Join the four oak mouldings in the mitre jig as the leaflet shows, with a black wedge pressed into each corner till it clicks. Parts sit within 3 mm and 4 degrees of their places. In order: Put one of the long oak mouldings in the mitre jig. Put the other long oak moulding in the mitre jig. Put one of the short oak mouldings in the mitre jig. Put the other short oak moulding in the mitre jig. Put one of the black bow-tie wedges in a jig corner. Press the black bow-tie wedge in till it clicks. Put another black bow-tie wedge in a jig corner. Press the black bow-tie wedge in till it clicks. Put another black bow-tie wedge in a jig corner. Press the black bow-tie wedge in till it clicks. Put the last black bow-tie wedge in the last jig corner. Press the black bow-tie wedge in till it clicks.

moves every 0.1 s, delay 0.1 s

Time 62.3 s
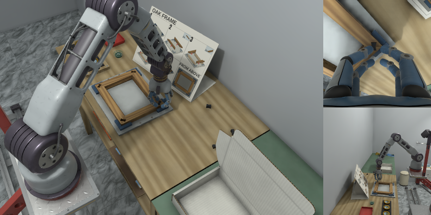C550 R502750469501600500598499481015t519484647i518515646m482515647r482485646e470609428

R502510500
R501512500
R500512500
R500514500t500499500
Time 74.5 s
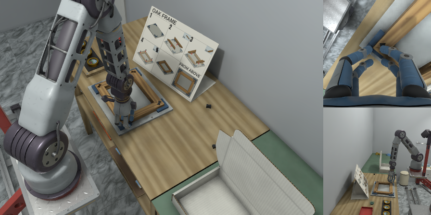C550 R464752443500600501522499597021t519481646i518518648m482519646r482481646e455597425

R534484495499495500500i500505500
R549490492500493500500i500495496
R559498490500493500500i500492496
R561500489500492500500
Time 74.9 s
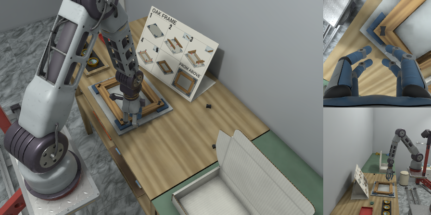C550 R479748441500600501515499599028t519481646i518524649m482519647r482480646e464596417

R561500490499492499500
R561500489500492499500
R562501489500492499500
R562500490500491499500
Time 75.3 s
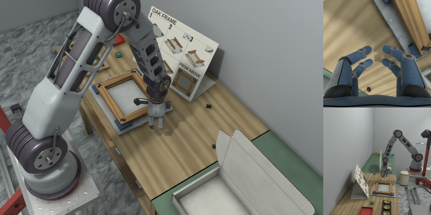C550 R504748437500600501504499600024t519481646i518520647m482519647r482480646e477600410

R562500493500490500500i500499500
R562500494500490500500
R562501494500490499500
R561501493500490499500
